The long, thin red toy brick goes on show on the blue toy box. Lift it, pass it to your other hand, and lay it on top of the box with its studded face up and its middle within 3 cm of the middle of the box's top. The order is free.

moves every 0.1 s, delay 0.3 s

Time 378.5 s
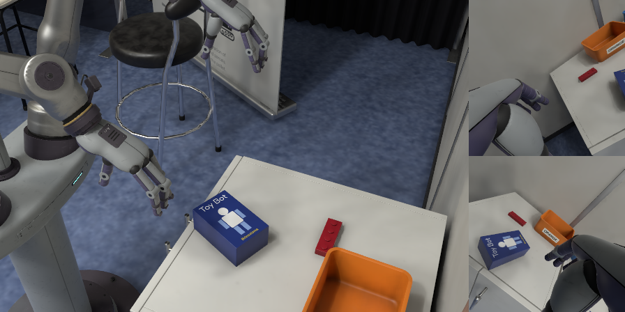C540 R456661419500600499593499464106t516488636i528615637m505616638r482616634 L500642503501600500407501536106t517512636i528385637m505384638r482384634

hold
Lm500501500
Lm500519500r501510502
Lm500542495r504541499
Lm500564476r506569479
Li500501500m500559461r505569459
Lr503541463
Lr501515479
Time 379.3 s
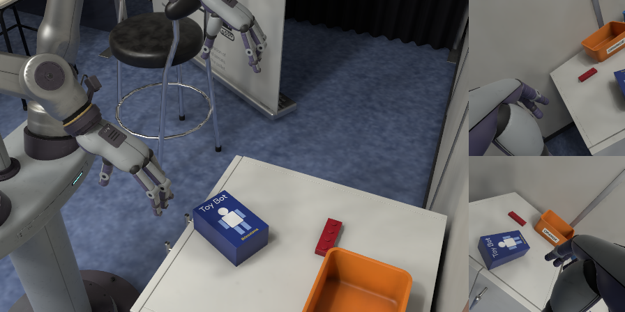C540 R456661419500600499593499464106t516488636i528615637m506616638r482616634 L500642503501600500407501536096t517512636i528385637m506415636r485411636

Lr500505490
Lr500503492
Rm500498500
Rm500480500r501490502 Lr500501496
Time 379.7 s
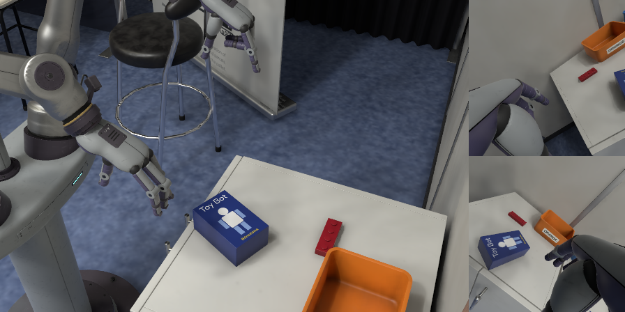C540 R456661419500600499593499464106t516488636i528615637m506616638r482616634 L500642503501600500407501536071t517512636i528386637m506463600r489466596

Rm500458495r504459498
Rm500436476r506431479
Rm500441461r505432459
Rm500464467r503459464
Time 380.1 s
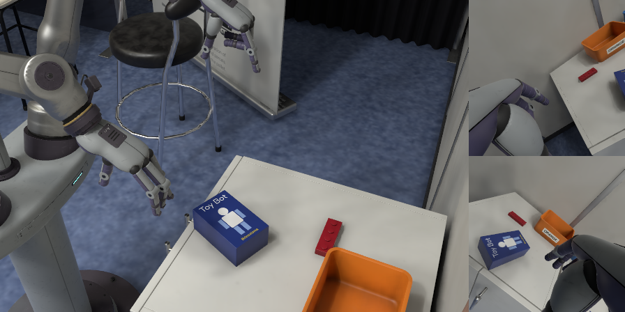C540 R456661419500600499593499464105t516488636i528615637m505604638r483610635 L500642503501600500407501536071t517512636i528386637m505463599r489469589

Rr501483474
Rm500497494r500495488
Rr500497492 Li500501500
L504503497499500500500t500494501i499509501
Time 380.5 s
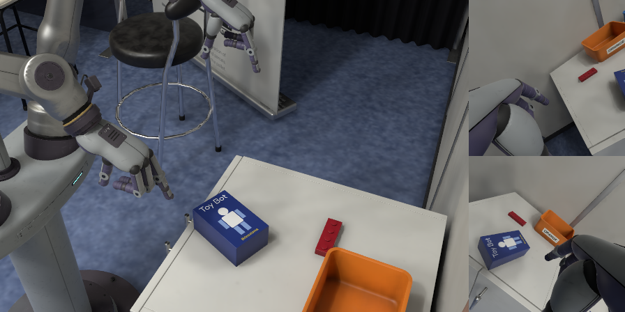C540 R456661419500600499593499464072t517488636i528615637m505538602r489535598 L500642503501600500407501536071t517512636i528386637m506463599r489469588

L509507491497499501500t500489501i499514501
L516512484495498501500t500487501i499507501
L522517478493497501500t500495500i500505500
L527522473492496502500t500496500i500503500
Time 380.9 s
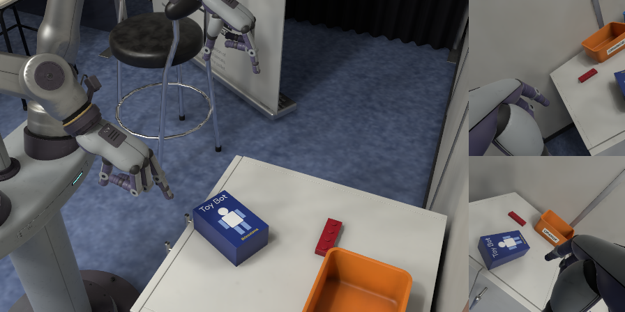C540 R456661419500600499593499464072t517488636i528615637m506536598r489531588 L501643502501600499407501536065t517509636i528392638m505463599r489469588

L531524470491496502500t500496500i500505500m500501499
L532525468490496502500t500485501i499515501m500502495r500501496
L531524468490495502500t500496500i500503500m500500499r500501500
L533525468490495502500t500503499i501496499m500500501r500500501
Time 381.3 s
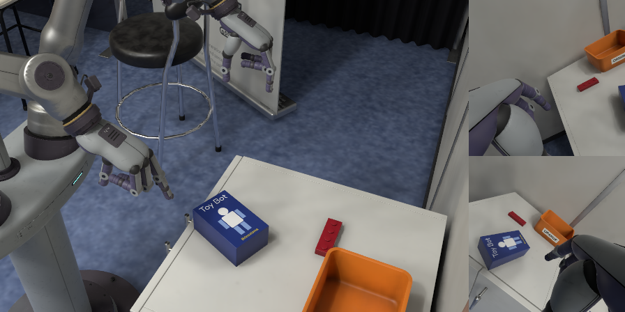C540 R456661419500600499593499464072t517488636i528615637m505536598r489531588 L511651491498599489405502531051t517499637i527400638m505463599r489469588

L532524469489496501500t500507499i501492499
L532525469489496501500
L532526468490495501500
L532526467490495502500
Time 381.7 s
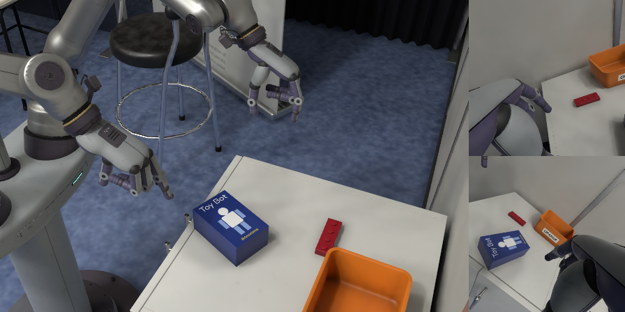C540 R456661419500600499593499464072t517488636i528615637m506536598r489531588 L525661477495596474403502525045t517495637i527403638m506464598r489470588

L532525468489496502500
L533526468490496501500
L532526468490496501500
L530529470490496501500
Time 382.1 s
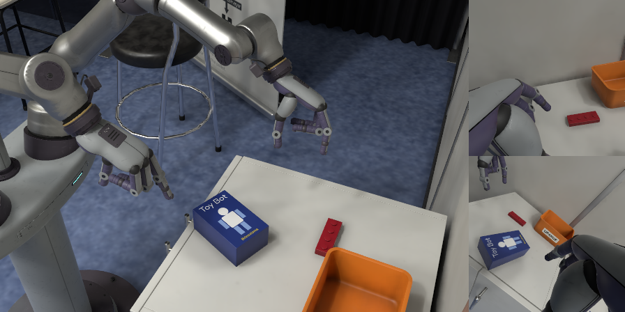C540 R456661419500600499593499464072t517488636i528615637m506536598r489531588 L539672462494591459402502518048t517497637i527401638m506464598r489469588

L527535475492496501500
L520538481494497501500
L511537488496498500500
L506531494
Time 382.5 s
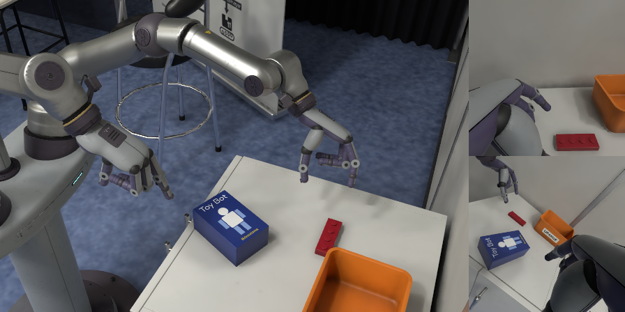C540 R456661419500600499593499464072t517488636i528615637m505536598r489531588 L552684448495584446401502513048t517497637i527401638m505464598r489469588

L502523498499499500500
L501511500
L500504500
hold
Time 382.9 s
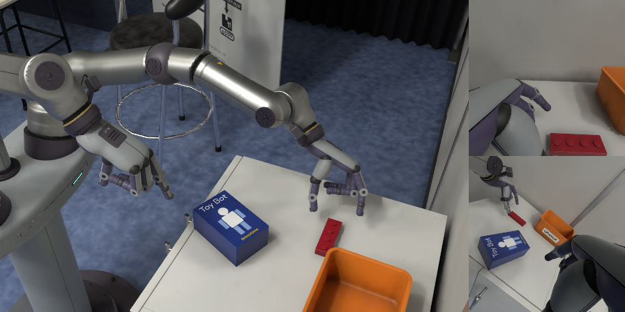C540 R456661419500600499593499464072t517488636i528615637m506536598r489531588 L557699443495582442401501510048t517497637i527401638m505464599r489469588

hold
L500500500t500498500i500501500
L499504498t499492500i499506500
L498508496t500487500i499512500
L498512495500501500500t500487500i499512500
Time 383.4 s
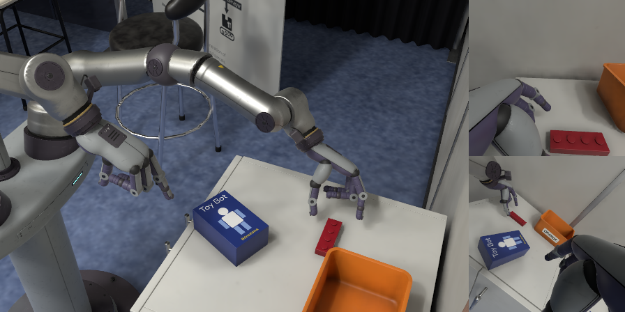C540 R456661419500600499593499464072t517488636i528615637m506536598r489531588 L557701443495581442400501510048t517497637i527401638m505464599r489469588

L498513495t500489500i499512500
L498511495t500490500i499512500
L498508496t500491500i499512500
Lt500492500i499512500
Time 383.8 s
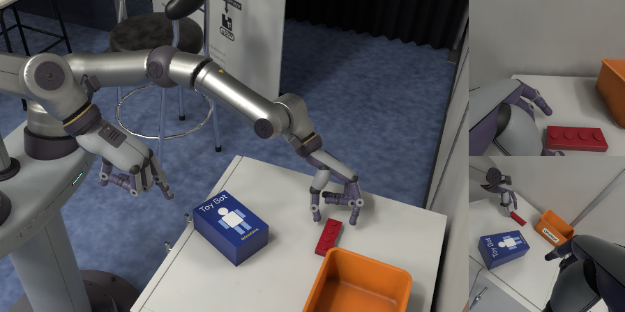C540 R456661419500600499593499464072t517488636i528615637m505536598r489531588 L556704442495581442401502511029t517484637i526413638m506464599r489469588

Lt499491500i499506500
Lt499501500i500502500
Lt499494499i499508498m500500498r500500498
Lt500486496i499517494m500502495r500502495
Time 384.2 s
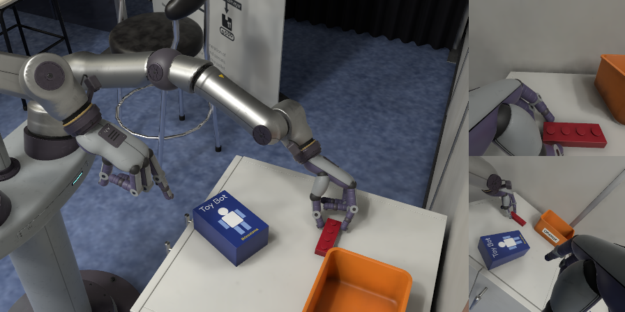C540 R456661419500600499593499464072t517488636i528615637m506536598r489531588 L555707441495581442401501511013t518475637i524427638m505464599r489469588

L500502500t501478494i498524491m500502495
Lt501477494i499521492m500502495r500501495
Lt501476493i498521492m500502495r500501495
Lm500502495r500501495
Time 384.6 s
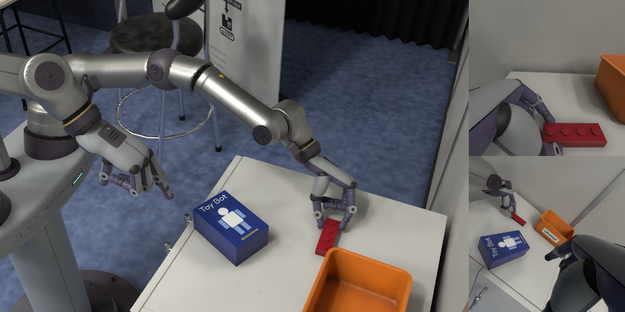C540 R456661419500600499593499464072t517488636i528615637m505536598r489531588 L555707440495581442401501511010t518474637i524431638m505465595r489470585

Lm500502495r500501495
R501500500t500503501i500497501 L500501500i498522492m500501495r500501495
R507500499502502499500t500508501i499492501 L499495501m500501495r500501495
R515501497504505498500t500511501i499488501 L497487502m500501495r500500495
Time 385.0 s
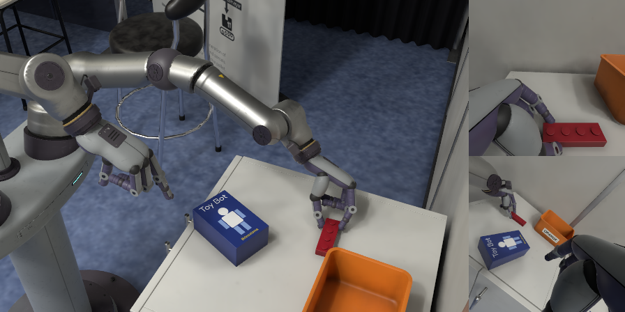C540 R456661419500600499593499464072t517488636i528615637m506536598r489531588 L555707440495581442401501511007t518473636i524431638m506468589r489472579

R525501495506508497500t500512500i499489500 L493477503500501500500t503481495i499520493m500501495r500500496
R532501494507510496500t500503500i500498500 L489470504500503500500t504488498i499513496m500500496r500500496
R539501494509512495500t500514501i499488501m500499496r500499496 L482465505500506500500t504491499i499509497m500500497r500500498
R542501493510513495500t500502500i500498500m500500501r500500501 L475464504500509500500m500499498
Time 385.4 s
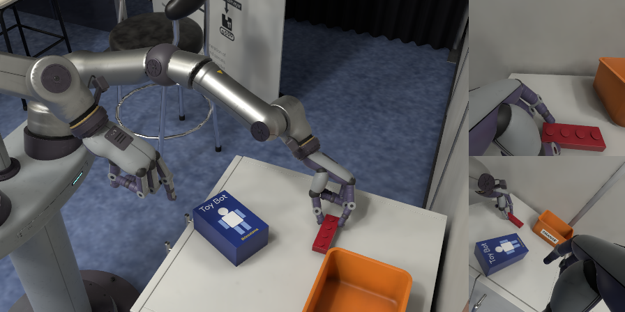C540 R461661418502600503591499459057t517497637i527605639m505536598r489531588 L554703441495581442401501511006t515472636i524431638m505469583r489473573

R545502494510514495500t500511500i499491500m500499499r500500499 L471466503500512500500i499510497m500499498
R546504496510514494500t500496499i501505499m500500502r500501502 L468471502500515500500t502487497i499512496
R547507503509512494500i500503499r500500501 L467477501500516501500t502485496i499514495
R546511510507510496500m500501501 L468480500500516501500t503483495i499516494
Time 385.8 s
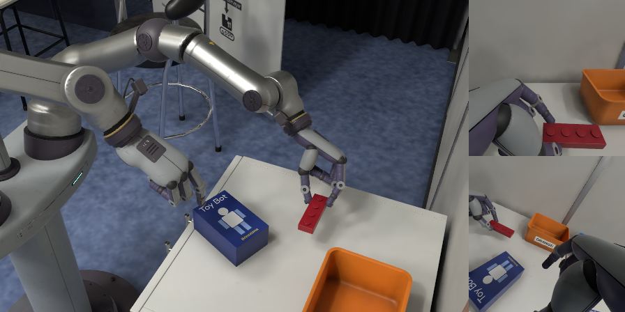C540 R478661416510598516582501443044t517506637i527597639m506536597r489530587 L545688443490581443402502521008t517474637i524430638m505469579r489473570

R539513516504507497500 L473484500500515501500t503480495i498519493
R530512519502503498500 L477487499500512500500t503477494i498522492
R520509516 L484491499500509500500t504476493
R513507511500501499500 L489493500500506501500t504480495i498519493
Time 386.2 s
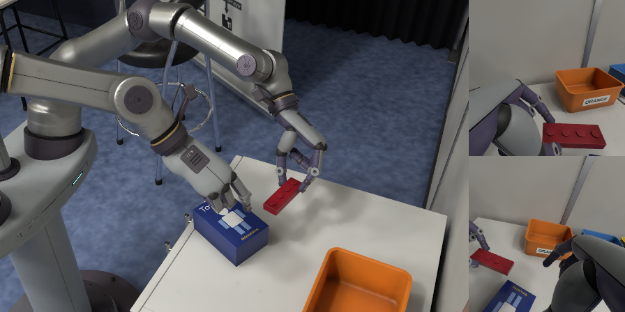C540 R499665419520595526572504431048t517504637i527600638m505536598r489531588 L531679443477581447409502542007t516473637i524431638m506468578r489472570

R506503506 L494496500500503501500t505482496i499516494
L498499500t504490498i499509497
R500500500
Lt502490498i499509497
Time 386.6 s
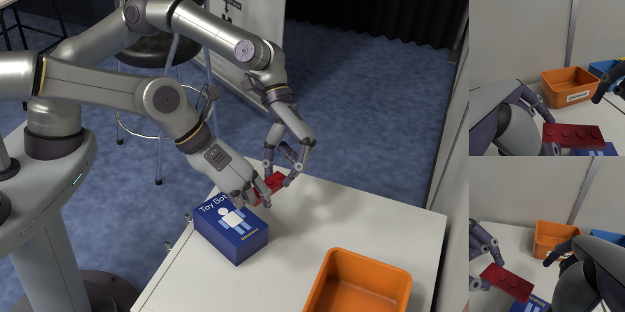C540 R507669425522594526570504429049t517503637i527600638m505537599r489530588 L524675443471582450415502552007t516473637i524431638m506468578r489472570

R500501500t500504500i500496500
R502504503t500509500i499491500
R504508506501501499500t500513500i499487500
R506512508501502498500t500512500i499488500
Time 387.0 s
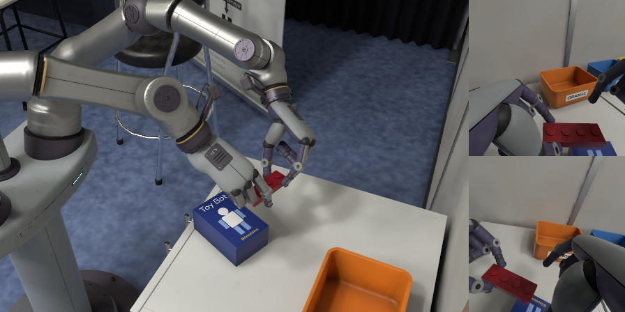C540 R507669425522594526570504429048t517503637i527599638m505537599r489530588 L524675443471581450415502552008t517474637i524430638m506468578r489472570

R507513509500502498500t500511500i499488500
R507511508500502499500t500509500i499488500
R504508505t500509500i499488500
R502505502501501499500t500508500i499490500
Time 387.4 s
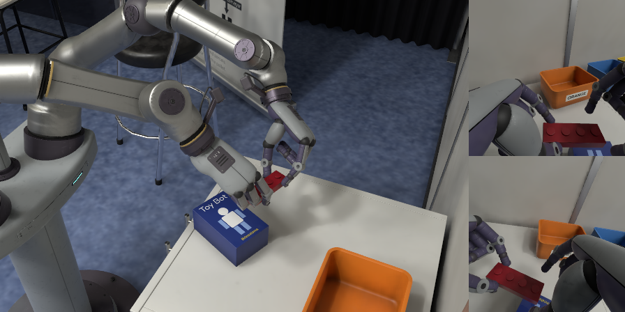C540 R509673427524593527569503428028t517517637i526585638m506537599r489530588 L524675443471581450415501552008t517474637i524430638m505468578r489472570

Rt500509500i500495500
R500499500500500500500t500499499i500498499
Rt501507498i499490497m500499497r500499497
Rt501515495i498481493m500498495r500498495
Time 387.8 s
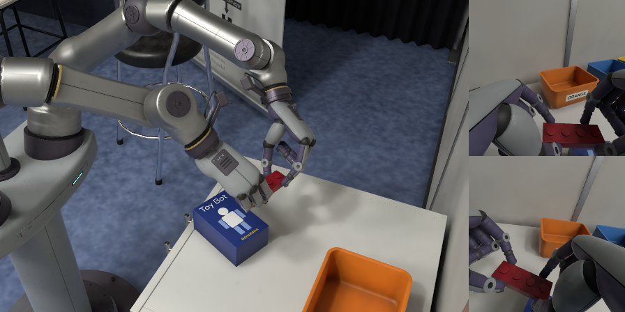C540 R511676429526593527568502426012t517526637i524573638m505537599r489530588 L524675443471581450415501552008t517474637i524430638m506468578r489472570

Rt502521494i498478492m500498495
Rm500498495r500499495
Rt502521495i498478492m500498495r500499495
Rm500498495r500499495
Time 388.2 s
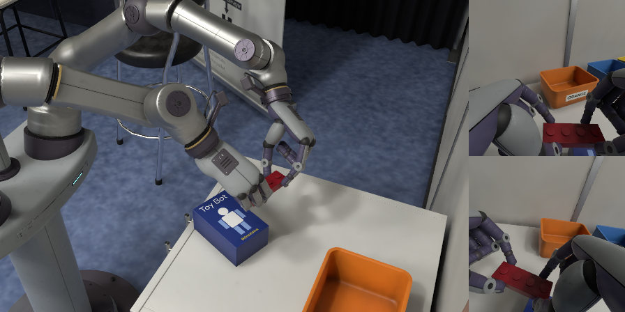C540 R511676429526593527568502427009t517528636i524571638m506535595r489529585 L524675443471581450415501552008t517474637i524430638m505468578r489472570

Rm500498495r500499495
Rt502521494m500499495r500499495 Lt502492498i499507498
Ri498477491m500499495r500499495 Lt501497499i500502499
Rm500499495r500500495 L500501499t500501500i500499500
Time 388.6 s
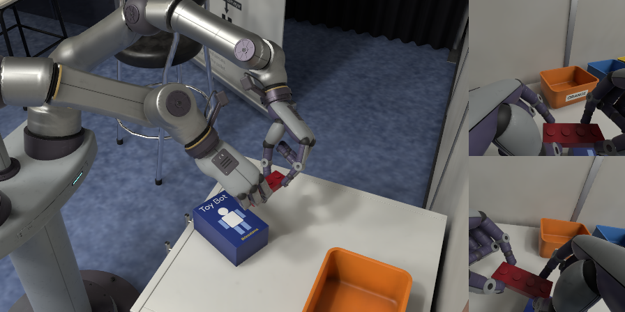C540 R511676429526593527568502426007t516528636i524571638m505533589r489528579 L524675443471581450415501552008t517474637i524431638m505468578r489472570

Rm500499495 Lt500501500i500498500
L500500500t500501500i500498500
Rm500501497r500501498 L501499501t500501500i500497500
L501498502t500504500i501493500m500500503r500500503
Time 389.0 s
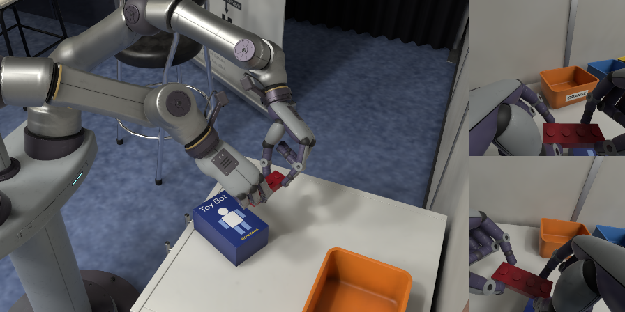C540 R511676429526593527568502426006t516529636i524571638m506531583r489527573 L524675443471581450415501552011t517476637i524430638m505468578r489472570

L502494504t500510500i501487501m500498510r500499510
R499501500 L504487508t500517499i502483500m500498510r500499510
R492502499 L506480515t500518499i502482500m500497510r500498510
R483503498500501501500t506520494 L505476523502500499500t500513500i502485500m500497509r500498509
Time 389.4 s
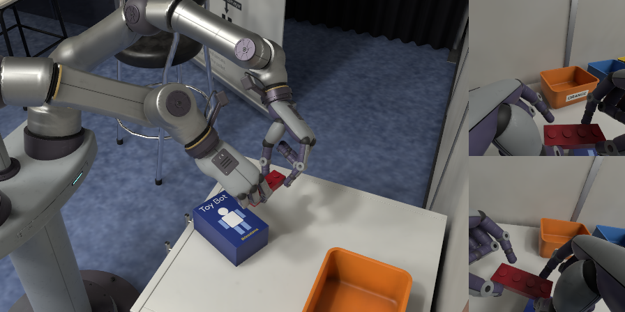C540 R511676429526593527568502426006t515529636i524571638m506532579r489528571 L524675444471581450415501552017t517480637i525424638m506468580r489473572

R472507498 L500475533504499498500t500505500m500498508r500498507
R466513497499501502500 L494478540505498498500t500500501m500499507
R469520497 L489481543506498497500
R477525498500501502500t507520494 L488484543507498497500r500500501
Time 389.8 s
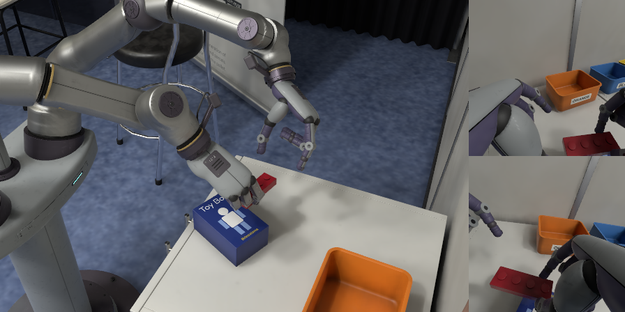C540 R506677429525593526567503426006t513529636i524570638m505532579r489528571 L526666452472583451415502552048t517499636i527403638m506465593r489470585

R487522498 L489486537507498497500
R495517499 L491489532506498497500
R499510500 L493492523505499498500
L495495516
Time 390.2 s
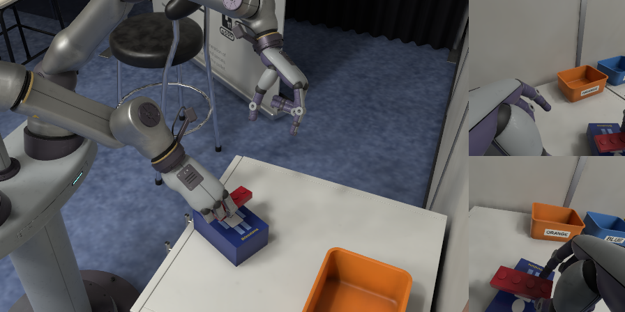C540 R494686428524594525566503425006t514529636i524570638m505532579r489528571 L522658470477588458413501549049t517498637i527401638m506464598r489470588

R500500500 L497498507502500500500
L499499502501500500500
hold
hold
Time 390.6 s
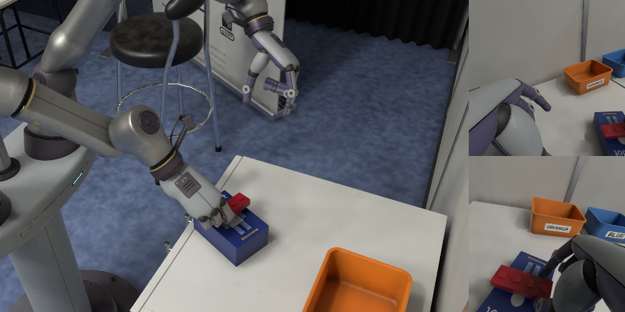C540 R493689428523594525566504425006t515529636i524570638m505532579r489528571 L519655480480591462412500548049t517498637i527401638m505464598r489470588

hold
R501502499
R502504499
R502504499t507521494
R501504499
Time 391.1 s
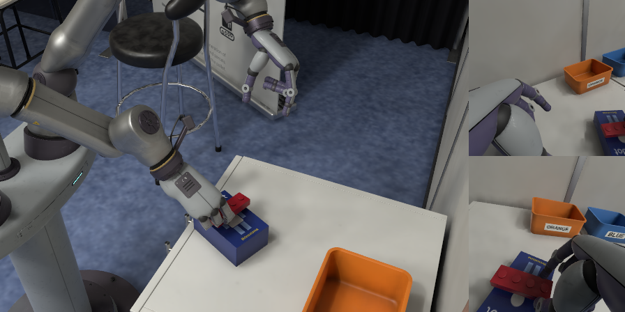C540 R493689428523594525566504425006t515529636i524570638m505532579r489528571 L519655480480591463412500548049t517498637i527401638m506464598r489470588

R501504499
R500504499
R500503500
R500503500
